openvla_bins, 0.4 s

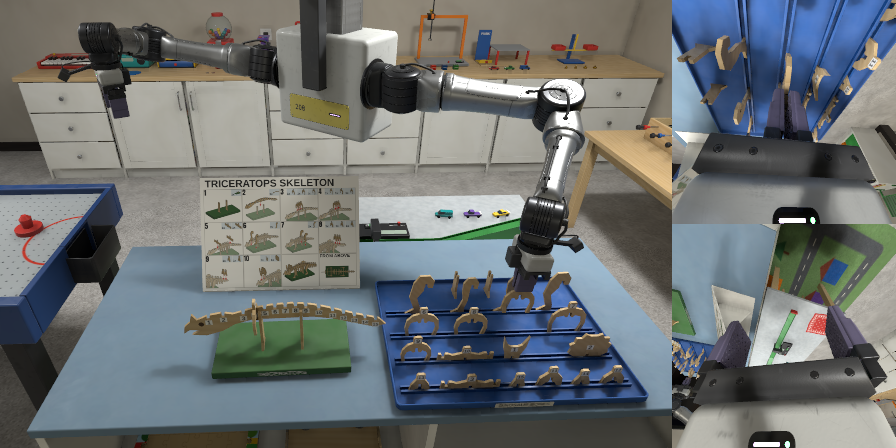R -581 -309 1221, 0 85 53, -53 -45 72, 94. L 413 133 1014, 0 84 54, 0 54 -84, 5. Base. Camera 813, 0 -84 -53

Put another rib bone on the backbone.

128 128 128 128 128 128 255 70 104 107 129 162 149 0 128 128 128
